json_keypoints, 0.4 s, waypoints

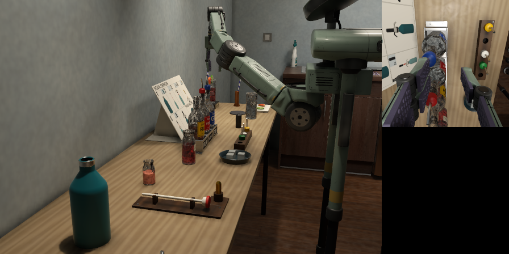R 639 -401 343, -1 0 -100, -100 1 1, 41. Base. Camera 257 1450 558, 25 -93 -26, -97 -26 0
{"arm": {"points": [639.1, -401.0, 462.9, 668.9, -401.9, 342.8, 608.1, -401.0, 343.1]}, "base": [0.0, 0.0, 0.000]}

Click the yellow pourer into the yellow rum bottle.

{"arm": {"points": [556.8, -422.1, 395.5, 587.0, -423.0, 275.5, 526.2, -421.9, 275.6]}, "base": [0.1, 0.0, 0.000]}
